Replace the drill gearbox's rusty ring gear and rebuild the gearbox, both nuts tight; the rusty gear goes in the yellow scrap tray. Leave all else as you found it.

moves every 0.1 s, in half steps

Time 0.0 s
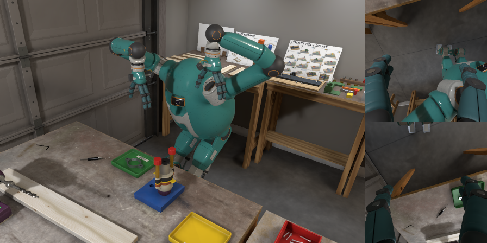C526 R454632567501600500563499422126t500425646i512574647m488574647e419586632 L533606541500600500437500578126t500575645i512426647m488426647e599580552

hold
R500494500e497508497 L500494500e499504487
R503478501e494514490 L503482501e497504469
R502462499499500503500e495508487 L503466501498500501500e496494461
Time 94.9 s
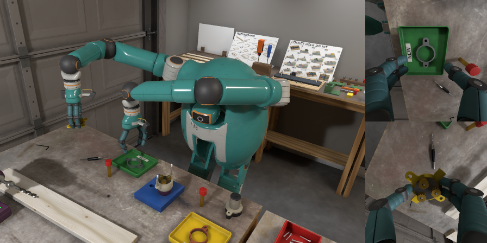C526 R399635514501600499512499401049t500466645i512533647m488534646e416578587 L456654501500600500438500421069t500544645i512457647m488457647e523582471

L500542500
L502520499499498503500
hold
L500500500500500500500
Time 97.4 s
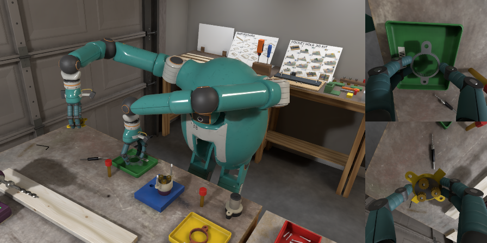C526 R399635514501600499512499401049t500466645i512533647m488534646e416578587 L456667501501600500440500420050t500534645i512466647m488466646e521588472

L499420498500528500500
L503404496502538499500
L509404488502548499500
L519414473500554500500
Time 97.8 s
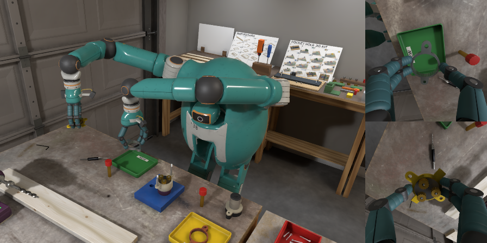C526 R399635514501600499512499401049t500466645i512533647m488534646e416578587 L457648500500600500420501440050t500534645i512466647m488466646e524578470

L535434455500560500500
L545454438500562500500e547472446
L555476423500564500500
L562492415499566498500
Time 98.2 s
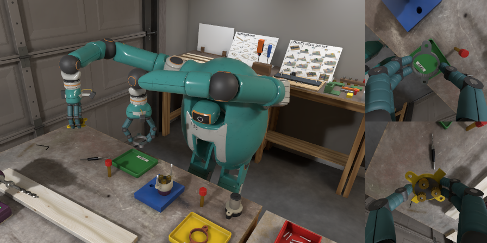C526 R399635514501600499512499401049t500466645i512533647m488534646e416578587 L466637487500600500402500482050t500534645i512466647m488466646e535572458

L564498414501566497500
L564498414502564499500
L564500414500558500500
L564502414500554500500
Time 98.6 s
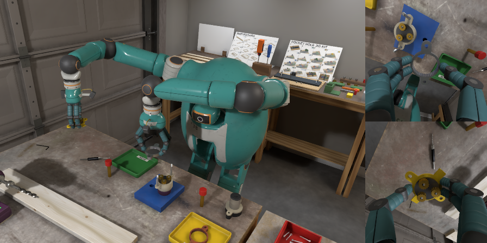C526 R399635514501600499512498401049t500466645i512533647m488534646e416578587 L479637470500600500403500524050t500534645i512466647m488466646e551574444

L556502425500548500500
L545504441499540498500
L526514465499526498500
L510520485500514500500
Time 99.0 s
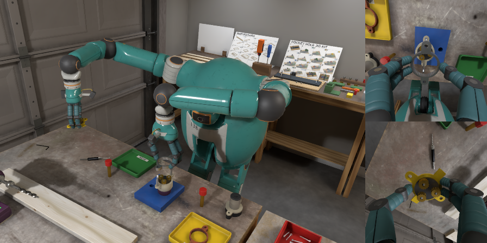C526 R399635514501600499512499401049t500466645i512533647m488534646e416578587 L490639455500600500417500555050t500534645i512466647m488466646e563577437

L503514496
L500504500
hold
hold
L497504502
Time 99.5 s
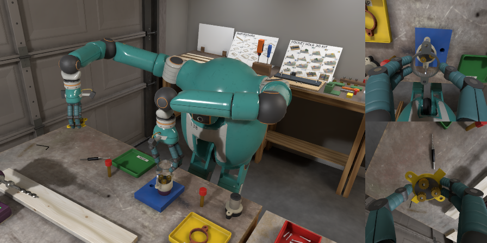C526 R399635514501600499512499401049t500466645i512533647m488534646e416578587 L490641454500600500418500557050t500534645i512466647m488466646e563578437

L496508500497500499500
L497510499
L497508499
L500510500
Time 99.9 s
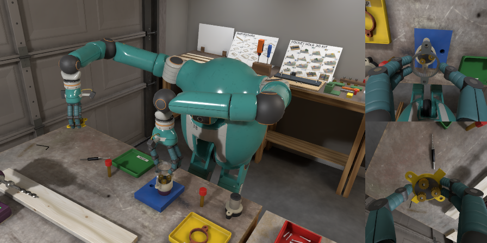C526 R399635514501600499512499401049t500466645i512533647m488534646e416578587 L490642454500600499418501558050t500534645i512466647m488466646e562579437

L500508500
L500504500
hold
hold
hold
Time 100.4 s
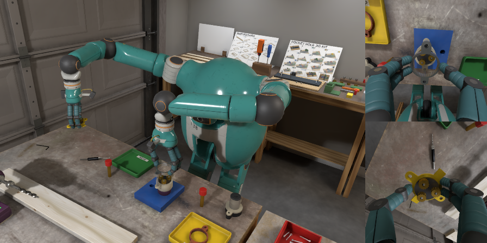C526 R399635514501600499512499401049t500466645i512533647m488534646e416578587 L490644454500600499418501557050t500534645i512466647m488466646e562580437

L503504501
L503508501
L500508500
L499506498
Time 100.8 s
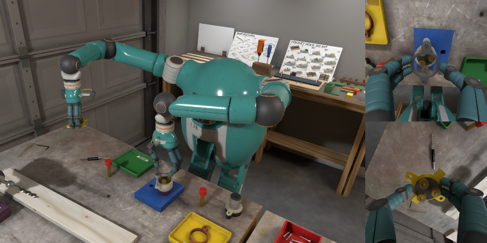C526 R399635514501600499512499401049t500466645i512533647m488534646e416578587 L490645454500600499418501557050t500534645i512466647m488466646e562580437

hold
L502502499
hold
L501502502
hold
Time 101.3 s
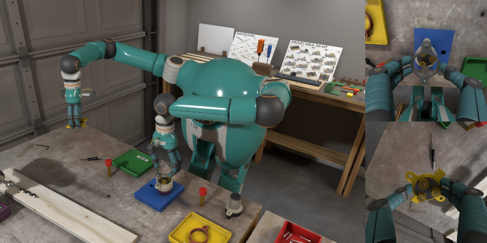C526 R399635514501600499512499401049t500466645i512533647m488534646e416578587 L490646454500600499418501557050t500534645i512466647m488466646e562581437

L498502501
hold
L500502500
hold
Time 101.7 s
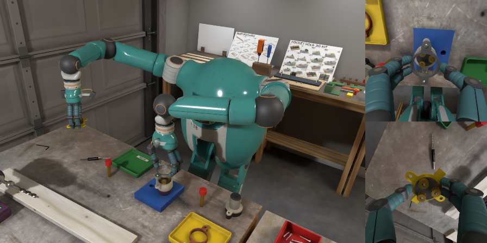C526 R399635514501600499512499401049t500466645i512533647m488534646e416578587 L490646454500600499418501557050t500534645i512466647m488466646e562581437

hold
hold
L500510500
L500518500
L500522500501500502500
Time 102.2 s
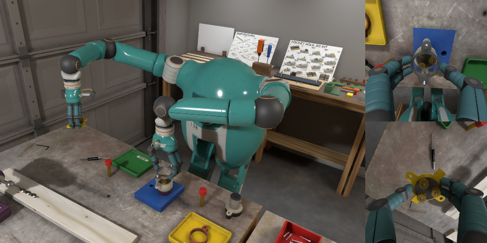C526 R399635514501600499512499401049t500466645i512533647m488534646e416578587 L490649454500600499418501557050t500534645i512466647m488466646e562582437

L500520500
L502520499e498504501
L500518500
L498512501
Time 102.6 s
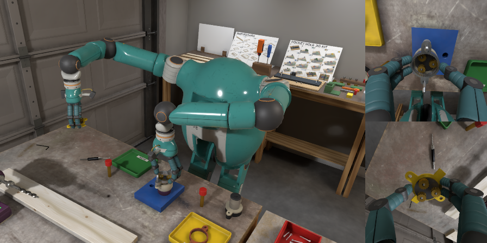C526 R399635514501600499512498401049t500466645i512533647m488534646e417578587 L490653454499600499418500557050t500534645i512466647m488466646e562584437

L500510500
L500506500
hold
L501502502
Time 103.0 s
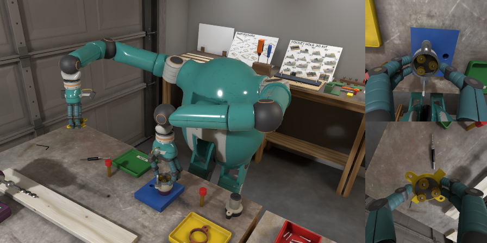C526 R399635514501600499512499401049t500466645i512533647m488534646e417578587 L490654454499600499418500557050t500534645i512466647m488466646e562585436

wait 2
Lt500487497i500509498m500510498
R502500499 Lt500496500i500503500m500503500
R509498492 Lt500501500i500499500m500499500
R520498486 Lt500502500i500498500m500498500
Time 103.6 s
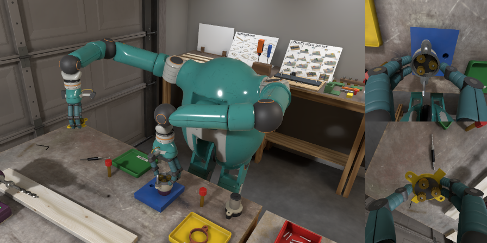C526 R400635513501600499512499401049t500466645i512533647m488534646e416578587 L490654454499600499418500557052t500535646i512465647m488465647e562585436

R538500474 Lt500503500i500497500m500497500
R559500462 L500498500t500504500i500496500m500496500
R575500451 L500488500t500506500i500495500m500495500
R583500444 L499474498
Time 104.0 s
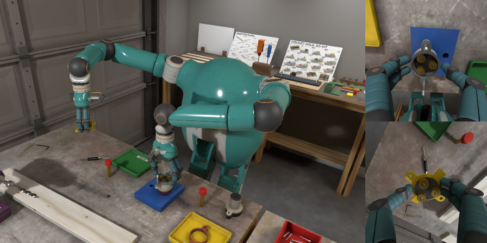C526 R411635506501600499512499401049t500466645i512533647m488534646e416579581 L490654454500600499418500557061t500539645i512461647m488461647e562584437

R588500441e500498443 L499456498m500498500
R588500444498500501500e503496441 L502444499t500503500i500498500m500498500
R588502444e507498434 L511436499t500502500i500498500
R587500442e510500428 L520438495
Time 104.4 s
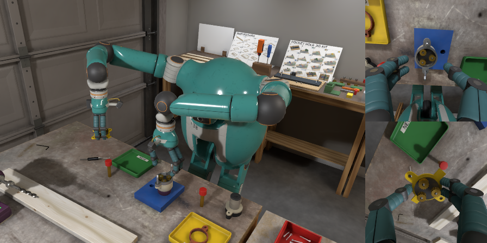C526 R431635493500600498512498401049t500466645i512533647m488534646e416578567 L491642454499600499418500557067t500543645i512458647m488458647e564578437

R588502441499500498500e514502423 L544460489
R588502441e519500420 L570482481
R588500441 L587494479
R589500443 L597500477502500499500
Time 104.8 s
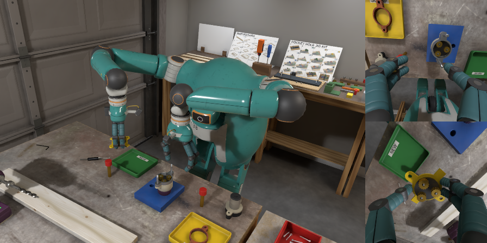C526 R450636480500600499512499401049t500466645i512533647m488534646e421579550 L504636451499600499418500557068t500543645i512458647m488458647e578575434

R588498441 L602498477
R587502442498500501500 L600500478
R587502442e550496421 L597502477e600494506
R586500445e555494426 L597500477e599492513
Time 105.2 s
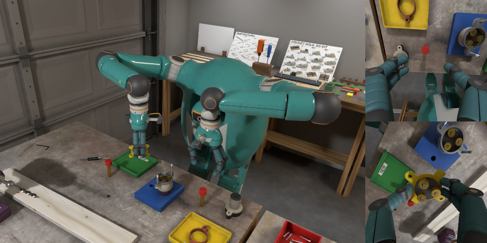C526 R470636467500600498512498401049t500466645i512533647m488534646e430579531 L526636445499600499418500557068t500543645i512458647m488458647e601574433

R584500446e559498430 L596502478502500499500e599496520
R581502448e559502434 L591510479
R565506457e553504447 L577530482
R545516470e538510465 L557554486501500497500
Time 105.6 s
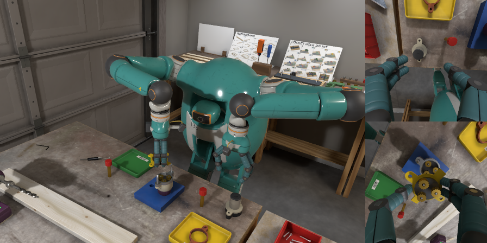C526 R487637456500600498512499401049t500466645i512533647m488534646e443579517 L546640441499600500418500557068t500543645i512458647m488458647e621575438

R524518482 L530566492
R509522495 L512572498
R500514500 L503558501
R500502500 L500534500500500500500
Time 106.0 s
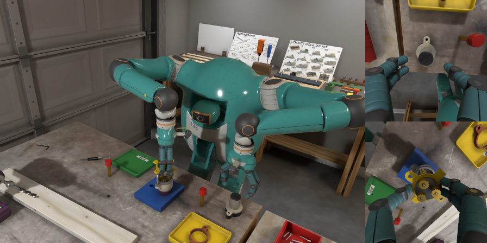C526 R490641454500600498512498401049t500466645i512533647m488534646e446581515 L551654440500600500418500558068t500543645i512458647m488458647e624580438

L500516500
hold
hold
R500510504
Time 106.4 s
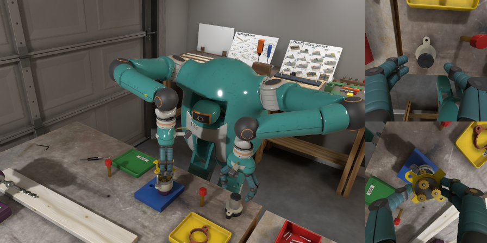C526 R491641454500600498512498401049t500466645i512533647m488534646e446581515 L551656440500600500418500558068t500543645i512458647m488458647e624581438

R501518506
R502518503
R500510500
R500504500
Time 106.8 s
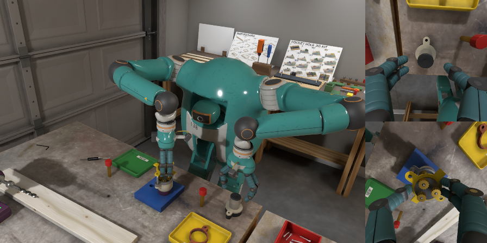C526 R491645454500600498512498401049t500466645i512533647m488534646e445583515 L551656440500600500418500557068t500543645i512458647m488458647e624581438

R503502501
R503502501
R501502502
R498502501
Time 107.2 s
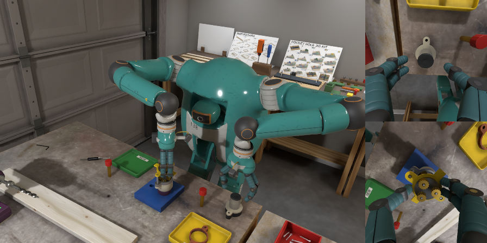C526 R491645454500600498512498401049t500466645i512533647m488534646e445583515 L551656440500600500418500557068t500543645i512458647m488458647e624581438

hold
R498502501
R500502500
hold
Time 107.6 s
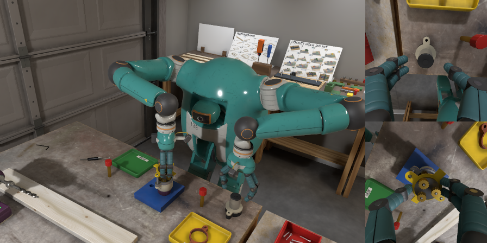C526 R491646455500600498512498401049t500466645i512533647m488534646e445584515 L551656440500600500418500557068t500543645i512458647m488458647e624581438

hold
hold
R500504500
R500508500
R499506498
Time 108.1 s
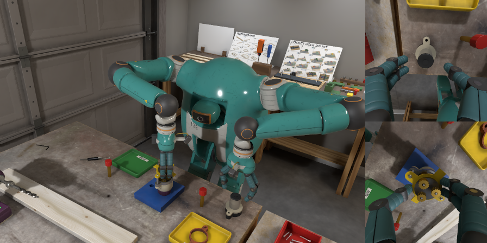C526 R491647454500600498512498401049t500466645i512533647m488534646e445584515 L551656440500600500418500557068t500543645i512458647m488458647e624581438

R499504498
R500502500
R503502501
R501500502
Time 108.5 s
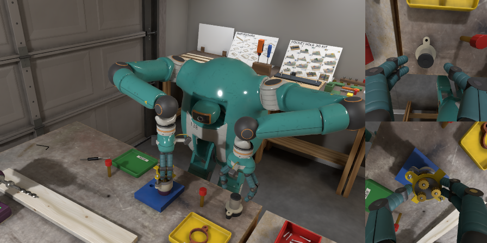C526 R491648454500600498512498401049t500466645i512533647m488534646e445585514 L551656440500600500418500557068t500543645i512458647m488458647e624581438

hold
R498500501
R498502501
R500502500
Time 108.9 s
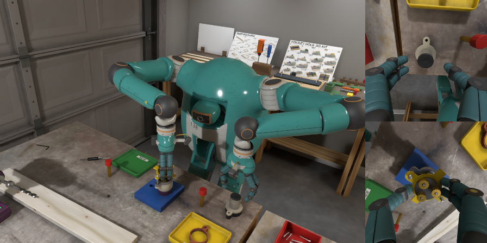C526 R491648455500600498512498401049t500466645i512533647m488534646e445585515 L551656440500600500418500557068t500543645i512458647m488458647e624581438

R500502500
R500502500
hold
hold
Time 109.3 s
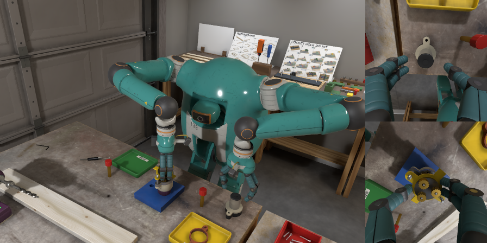C526 R491648454500600498512498401049t500466645i512533647m488534646e445585515 L551656440500600500418500557068t500543645i512458647m488458647e624581438

R500508500
R500516500
R500518500
R500516500
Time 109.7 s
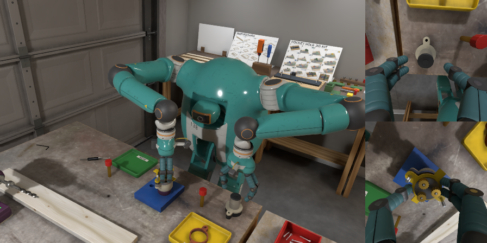C526 R491652454500600498512498401049t500466645i512533647m488534646e445587514 L551656440500600500418500557068t500543645i512458647m488458647e624581438

R500512500
R500508500
R500504500
R501504502
hold
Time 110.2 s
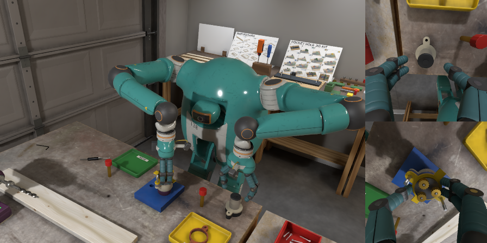C526 R491653454500600498512498401049t500466645i512533647m488534646e445588514 L551656440500600500418500557068t500543645i512458647m488458647e624581438

R500504500501500502500
hold
hold
R500504500500500500500t500504499i500497499m500496499 L500510500
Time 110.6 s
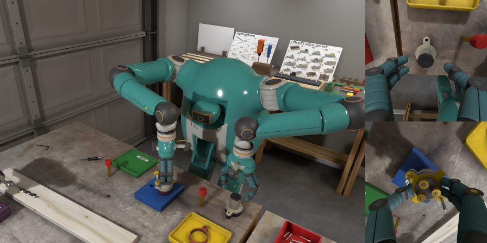C526 R491653454499600498512498401049t500466645i512533646m488534646e445588514 L551656440500600500418500557068t500543645i512458647m488458647e624581438

Rt500501500i500499500m500499500 L500522500
Rt500499500i500502500m500502500 L499538498499500498500
Rt500498500i500503500m500503500 L499550498
Rt500496500i500504500m500504500 L497554499
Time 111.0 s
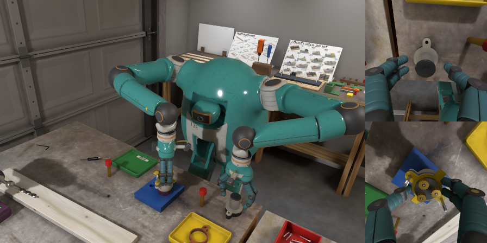C526 R491654454499600498512498401054t500464645i512535646m488536646e445588514 L551665439501600500418501557068t500543645i512458647m488458647e622585436

R500498500t500494500i500507500m500506500 L500550500
R500486500t500494500i500505500 L500536500497500499500
R500472500m500503500 L500522500t500496500i500504500m500504500
R500456500500494500500t500499500e502470503 L500510500t500488500i500512500m500512500
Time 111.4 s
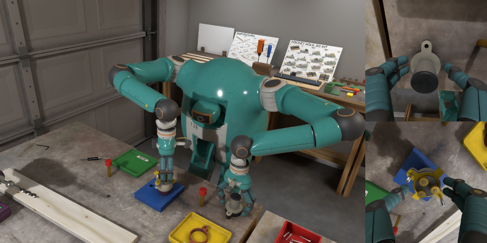C526 R491650454499600498513498401065t500458645i512540646m488541646e445587514 L551672439502600499418502557065t500541645i512459647m488460647e620589435

R497444502500488500500t500505500i500496500m500496500 L500504500t500488500i500512500m500512500
R489440504500472500500t500512500i500489500m500488500 Lt500496500i500502500m500502500
R476446511502454499500t500506500i500496500m500496500 Lt500494499i500504499m500504499
R453464522502442499500t500502500i500498500m500498500 Lt500486497i500510498m500510498
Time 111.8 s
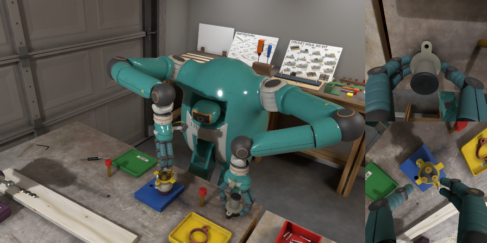C526 R488638456500600498533498406050t500466645i512534646m488534646e443580517 L551672439502600499418502557053t500535646i512465647m488465647e620589435

R431486532501432502500t500501500i500499500m500499500 Lt500478494i500517496m500517496
R418498537501422502500t500509499i500492499m500492499
R416500538502416499500t500503500i500497500m500497500e447506557 L500498500t500478494i500518496m500519496
R417500540502412499500t500503500i500498500m500498500e453504559 L500488500t500478494e501486502
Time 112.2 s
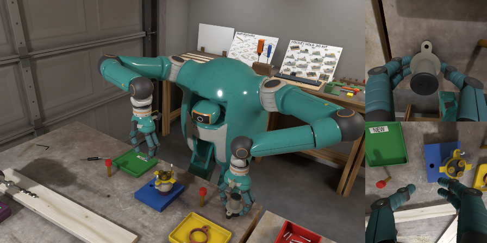C526 R471636463501600498579498438042t500471645i512530646m488530646e432581528 L551673439502600499418502557050t500534645i512466646m488466646e620589435

R417500540503410501500t500510498i500492499m500492499 L500474500
R416496538501408502500t500503500i500498500m500498500 L497450499
R415502541501406502500t500497501i500500501 L500432500
R415502541501408502500i500503501 L500412500
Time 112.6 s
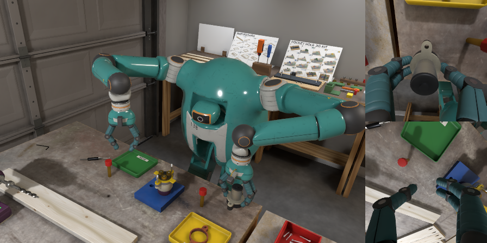C526 R451636473501600499599499511038t500472645i512528647m488528646e423584541 L550660439501600499418502557050t500534645i512467646m488467646e622584436

R419504539501414502500e475504553 L497406502
R427518534501418502500e479508548 L488410502
R440536527503424501500e484518537 L475418505
R463556516500434500500e489526522 L455432509
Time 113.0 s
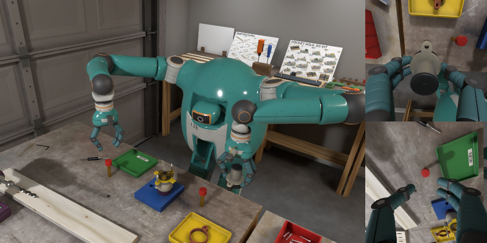C526 R436642480501600501576499565041t500470646i512529647m488528646e418586552 L547641440501600499418502557050t500534645i512467646m488467646e621576438

R483570507500444500500 L437454515
R495558503500460500500 L420472517
R500536500500478500500 L411486521e405492482
R500516500 L405494523500502500500e396494487
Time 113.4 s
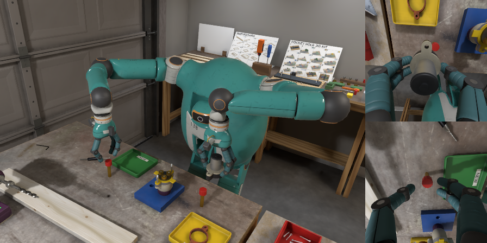C526 R435652481501600501557499582041t500470646i512529647m488528646e417592553 L528636445502600499418502558050t500534645i512467646m488467646e604574434

R500504500 L404498524e399498492
R500502500500500500500 L405502523e401504499
L404498522e404502506
L404498522e404502513
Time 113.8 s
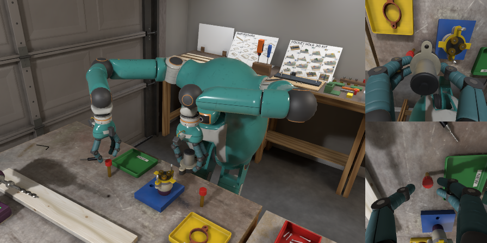C526 R434653481501600501557499582041t500470646i512529647m488528646e417592553 L510636449502600499419502558050t500534645i512467646m488467646e582574433

L409500521e409504517
L419500520
L435504516
L462510510
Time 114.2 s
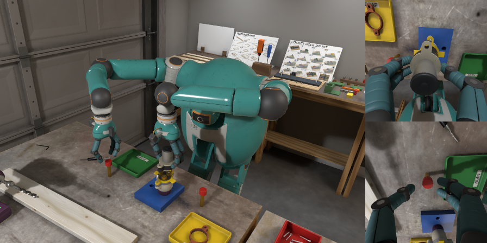C526 R434653481501600501557499582041t500470646i512529647m488528646e417592553 L491637454502600499419502558050t500534645i512467646m488467646e564575437

L486516503
L497512499
hold
hold
hold
